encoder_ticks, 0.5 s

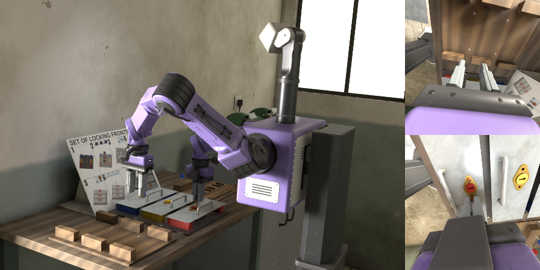R joints 80 36 90 119 -65 -109 30, 385 -65 68, 0 0 -100, 100 -3 0, 8. L joints 149 41 27 116 -36 -72 -30, 450 240 158, 0 0 -100, 100 -5 0, 36. Torso joints 743. Base. Camera -502 1572 667, 47 -86 -19, -87 -48 6
2958,2459,3077,3407,1308,813,2390,8,3743,2515,2351,3373,1633,1224,1708,36,743,0,0,2048

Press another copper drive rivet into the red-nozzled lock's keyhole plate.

2929,2458,3079,3401,1279,818,2383,0,3742,2515,2351,3373,1633,1224,1708,36,743,0,0,2048
